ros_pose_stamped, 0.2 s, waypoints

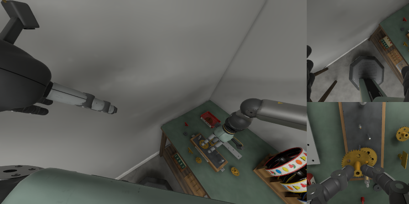R 428 -321 138, 0 0 -100, -63 78 0, 7, tips 0 -14 145, 23 84 142, 0 11 147, -23 86 142. L 243 194 594, 42 0 -91, 0 -100 0, 126, tips 0 76 145, 23 -74 147, 0 -74 147, -23 -74 147. Base. Camera 130 11 755, 66 10 -74, 15 -99 0
right_pose: {position: {x: 0.4279, y: -0.3215, z: 0.1376}, orientation: {x: -0.334, y: 0.943, z: 0.001, w: 0.003}}
right_gripper: {position: 0.0069}
right_thumb: {thumb_x: 0.0000, thumb_y: -0.0138, thumb_z: 0.1449}
right_index: {index_x: 0.0230, index_y: 0.0841, index_z: 0.1423}
right_middle: {middle_x: 0.0000, middle_y: 0.0109, middle_z: 0.1469}
right_ring: {ring_x: -0.0230, ring_y: 0.0863, ring_z: 0.1417}
left_pose: {position: {x: 0.2430, y: 0.1938, z: 0.5936}, orientation: {x: -0.976, y: -0.002, z: -0.216, w: 0.001}}
left_gripper: {position: 0.1261}
left_thumb: {thumb_x: 0.0000, thumb_y: 0.0757, thumb_z: 0.1449}
left_index: {index_x: 0.0230, index_y: -0.0741, index_z: 0.1465}
left_middle: {middle_x: 0.0000, middle_y: -0.0741, middle_z: 0.1465}
left_ring: {ring_x: -0.0230, ring_y: -0.0741, ring_z: 0.1465}
base: {forward: 0.0000, left: 0.0000, turn_left: 0.000}

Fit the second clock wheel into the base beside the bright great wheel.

right_pose: {position: {x: 0.4201, y: -0.3243, z: 0.1258}, orientation: {x: -0.334, y: 0.943, z: 0.001, w: 0.001}}
right_gripper: {position: 0.0000}
right_thumb: {thumb_x: 0.0000, thumb_y: -0.0077, thumb_z: 0.1423}
right_index: {index_x: 0.0230, index_y: 0.0833, index_z: 0.1427}
right_middle: {middle_x: 0.0000, middle_y: 0.0013, middle_z: 0.1429}
right_ring: {ring_x: -0.0230, ring_y: 0.0909, ring_z: 0.1377}
left_pose: {position: {x: 0.2432, y: 0.1941, z: 0.5935}, orientation: {x: -0.977, y: -0.002, z: -0.215, w: 0.001}}
base: {forward: 0.0001, left: -0.0002, turn_left: 0.000}
